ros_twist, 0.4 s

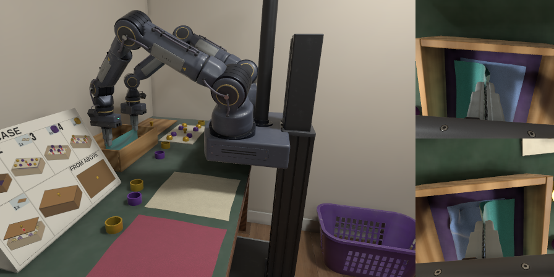R 571 -100 93, 0 0 -100, -100 1 0, 2. L 572 122 92, 0 0 -100, 100 -1 0, 2. Base. Camera -64 1037 464, 22 -92 -32, -97 -24 2

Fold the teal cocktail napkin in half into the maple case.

right_twist: {linear: {x: 0.050, y: -0.002, z: -0.055}, angular: {x: 0.00, y: 0.00, z: 0.00}}
right_gripper: {position: 0.000}
left_twist: {linear: {x: 0.050, y: -0.001, z: -0.056}, angular: {x: 0.00, y: 0.00, z: 0.00}}
left_gripper: {position: 0.000}
cmd_vel: {linear: {x: 0.000, y: 0.000}, angular: {z: 0.000}}
